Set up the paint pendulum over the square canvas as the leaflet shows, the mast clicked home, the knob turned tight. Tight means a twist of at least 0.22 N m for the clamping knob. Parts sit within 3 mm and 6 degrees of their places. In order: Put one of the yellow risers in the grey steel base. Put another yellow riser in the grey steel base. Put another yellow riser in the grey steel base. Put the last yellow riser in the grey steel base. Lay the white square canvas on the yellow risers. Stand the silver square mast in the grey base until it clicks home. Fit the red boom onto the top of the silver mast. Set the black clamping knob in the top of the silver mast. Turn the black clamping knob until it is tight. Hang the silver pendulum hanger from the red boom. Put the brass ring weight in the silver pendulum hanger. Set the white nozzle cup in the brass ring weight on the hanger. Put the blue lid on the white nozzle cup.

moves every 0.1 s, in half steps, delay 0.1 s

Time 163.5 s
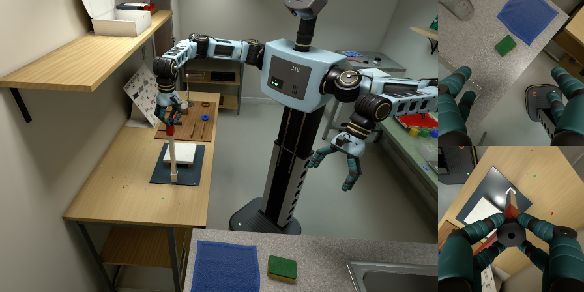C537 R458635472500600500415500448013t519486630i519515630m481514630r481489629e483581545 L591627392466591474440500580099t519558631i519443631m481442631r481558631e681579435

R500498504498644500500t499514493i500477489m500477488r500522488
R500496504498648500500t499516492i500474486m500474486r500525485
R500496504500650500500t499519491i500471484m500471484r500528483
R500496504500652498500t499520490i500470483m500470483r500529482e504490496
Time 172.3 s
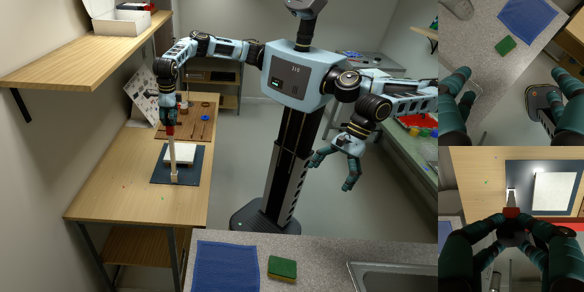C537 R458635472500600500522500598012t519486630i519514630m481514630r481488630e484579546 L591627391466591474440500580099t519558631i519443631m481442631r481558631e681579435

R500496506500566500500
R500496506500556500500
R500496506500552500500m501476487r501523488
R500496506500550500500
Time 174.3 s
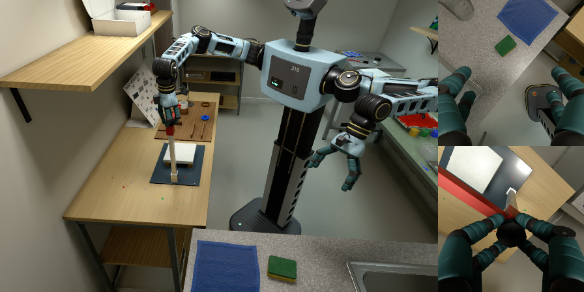C537 R458636472499600500542500409013t518485630i519513630m481514630r481490629e485574545 L591627392466591474440500580099t519558631i519443631m481442631r481558631e681579435

Rt500518492i500475486m500474486r500523487
hold
hold
Rm500476487r500525485
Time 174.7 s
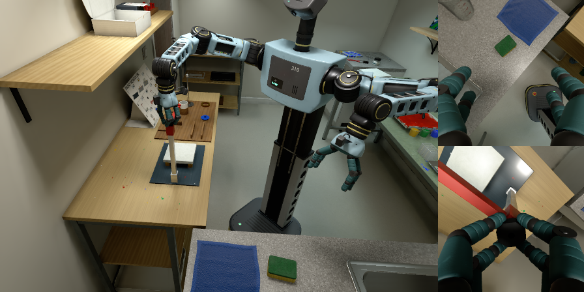C537 R457636472500600500561500421012t520487629i519515630m481513629r481489630e485575544 L591627391466591474440500580099t519558631i519443631m481442631r481558631e681579435

R504498506500498500500t498518491i500469482m500472484r500529482
R505498508500504500500t498522489i500464477m500468479r500533477
R505498508500512500500t498522488i500463476m500467478r500534476
R507498507500518500500
R507498507500520500500i500464476
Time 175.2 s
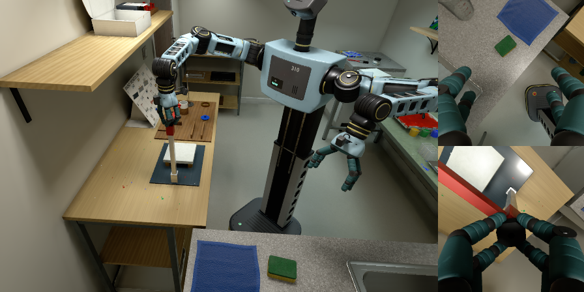C537 R457636472500600500558500419011t520487629i519514630m481512629r481490629e485574545 L591627391466591474440500580099t519558631i519443631m481442631r481558631e681579435

R507498507500520500500
R507498507500522500500
R506498505500522500500
R506498505500522500500t499523487r500531477
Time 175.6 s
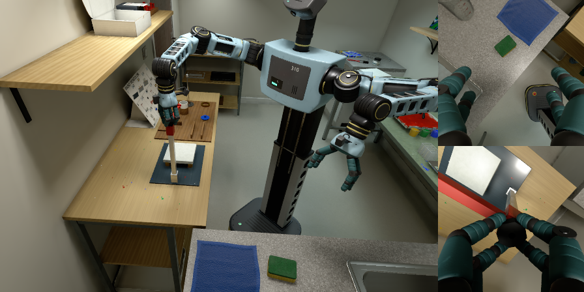C537 R457636472500600500548500412012t519486629i519514630m481512629r481492629e485574545 L591627391466591474440500580099t519558631i519443631m481442631r481558631e681579435

R506498505500520500500
R504498504500496500500
hold
hold
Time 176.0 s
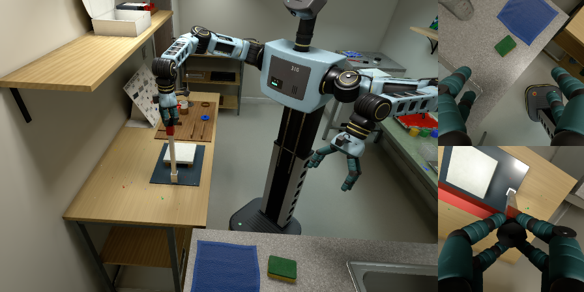C537 R457636472500600500545500410011t520487629i519514630m481512629r481492629e485574545 L591627392466591474440500580099t519558631i519443631m481442631r481558631e681579435

hold
hold
R504498506500508500500
R504498506500514500500
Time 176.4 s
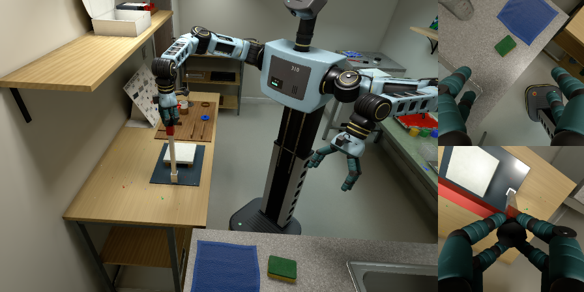C537 R457636472500600500547500412011t520487629i519514630m481511629r481492629e485575544 L591627392466591474440500580099t519558631i519443631m481442631r481558631e681579435

R504498506500518502500
R504498506500520502500
R502498504500500500500t498524487m500467477
hold
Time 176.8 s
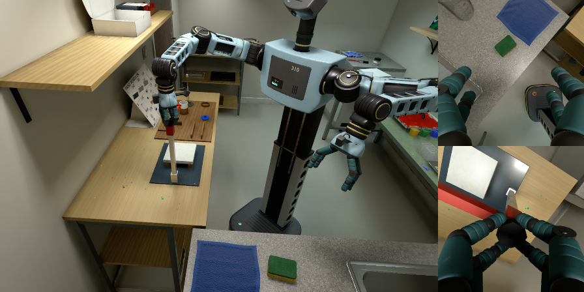C537 R458636472500600500540500408008t520489628i519513629m481512629r481492629e485574545 L591627391466591474440500580099t519558631i519443631m481442631r481558631e681579435

hold
hold
hold
Rt499521488m500467477r500532477
Rt499517492i500470482m500472483r500527483
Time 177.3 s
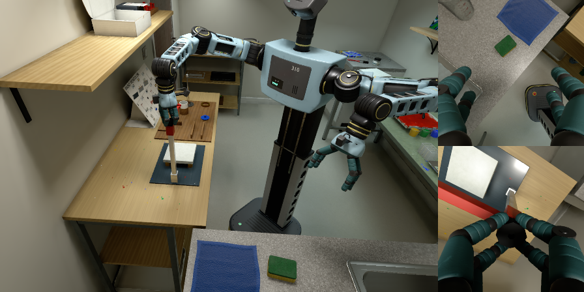C537 R458636472500600500544500410006t522491628i519513629m481511629r481491629e485575544 L591627392466591474440500580099t519558631i519443631m481442631r481558631e681579435

Rt499504499i500487494m500489495r500509495
Rt498490502i500505500m500508501r500490501
R502498506t498486503i500510502m500513502r500485502
Rt498485503i500512502m500514502r500484502
Rt498487502i500512502m500514502r500485502
Rt498494501i500509501m500510501r500494501
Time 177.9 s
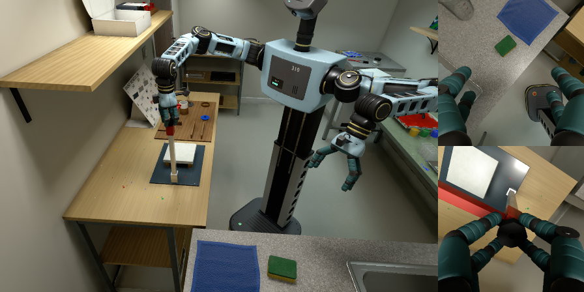C537 R458635473500600500543500410028t520477631i519522631m481522631r481478631e485575544 L591627392466591474440500580099t519558631i519443631m481442631r481558631e681579435

Rt498497500i500502500m500502500r500500501
R500490502i500498500m500498500r500503500
R500474502t499501500m500496500
R500460504t500502500
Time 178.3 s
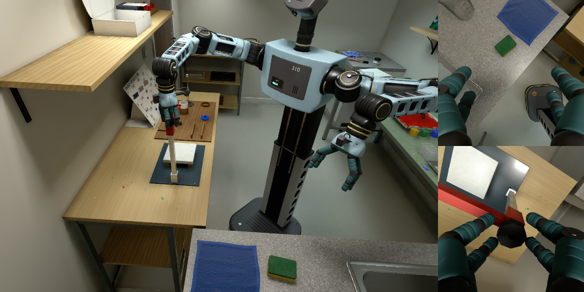C537 R458635472500600500543500410037t518473631i519525631m481526631r481475631e485574544 L591627392466591474440500580099t519558631i519443631m481442631r481558631e681579435

R500452504t501500500m500499500
R502460504500482500500t501502500i500501500r500499500
R502474504500460500500i500501500
R502488504500424500500
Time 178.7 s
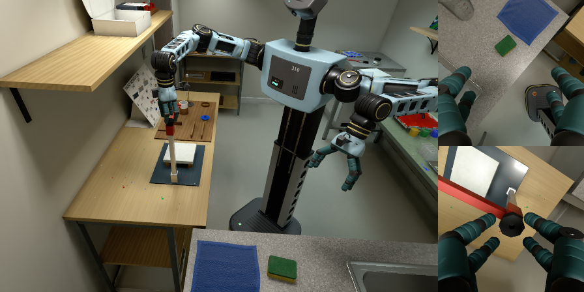C537 R458628472500600500547500412034t518474631i519524631m481524631r481476631e486572544 L591627392466591474440500580099t519558631i519443631m481442631r481558631e681579435

R500498504500390500500
R500500504498366500500
R500500504498356500500
R500500504498352500500
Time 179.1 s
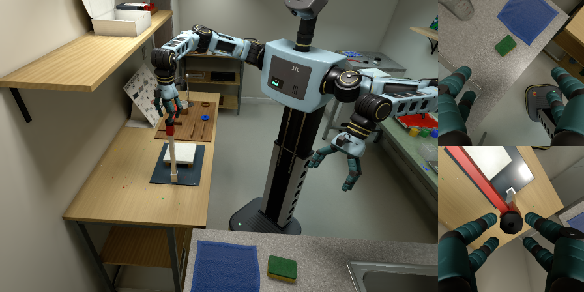C537 R458628472501600500588500453033t518475631i519525631m481524631r481475631e485574544 L591627392466591474440500580099t519558631i519443631m481442631r481558631e681579435

R500498504500350502500
R502498502500350502500
R502500502500350502500e500506494
R502500502498366500500
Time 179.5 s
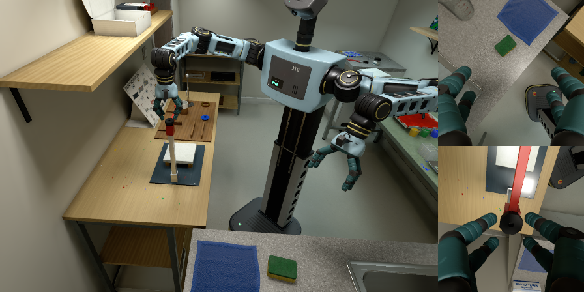C537 R458628472500600500594500533033t518475631i519525631m481524631r481475631e485575544 L591627392466591474440500580099t519558631i519443631m481442631r481558631e681579435

R500500504498388500500
R500498504500424500500
hold
hold
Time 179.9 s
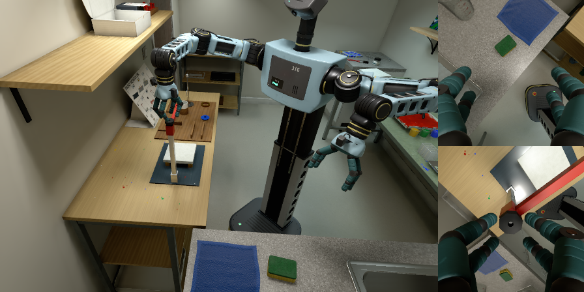C537 R458628472500600500560500580033t518475631i519525631m481524631r481475631e484576544 L591627392466591474440500580099t519558631i519443631m481442631r481558631e681579435

hold
hold
hold
R500496504496500504500
R502492506491500509500
